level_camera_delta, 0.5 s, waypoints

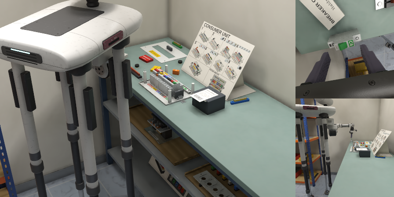R -255 970 2306, -7 100 -4, 48 0 -88, 61. Base. Camera 1077, -1 50 87, 100 3 0

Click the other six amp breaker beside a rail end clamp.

R500531499500494500500 B500500500
